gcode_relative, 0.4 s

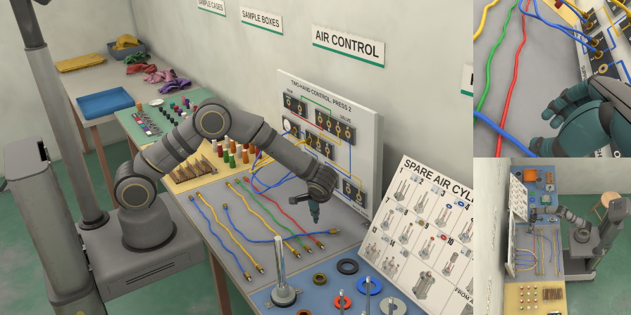R 516 -105 69, 0 -1 -100, 47 88 -1, 23, tips 13 22 105, 18 57 106, 3 57 105. Base. Camera -78 -1028 881, 33 81 -48, 89 -44 -12

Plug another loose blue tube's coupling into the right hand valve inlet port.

G91 G1 X33.7 Y-17.8 Z-3.9 A0.4 B-0.4 C5.3 S22.7
